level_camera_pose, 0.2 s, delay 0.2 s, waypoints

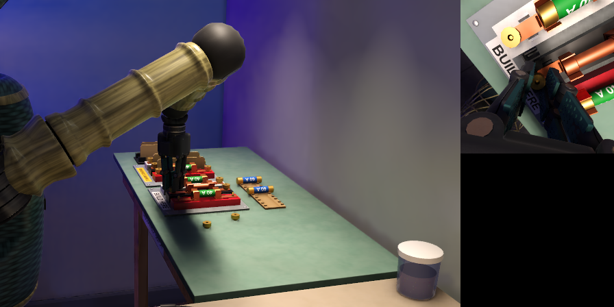R -144 564 1757, 0 100 0, 89 0 -45, 18. Base. Camera 621, 1 26 97, 100 -3 0
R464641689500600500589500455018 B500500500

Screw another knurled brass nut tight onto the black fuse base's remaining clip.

R464641689501600500558499419000
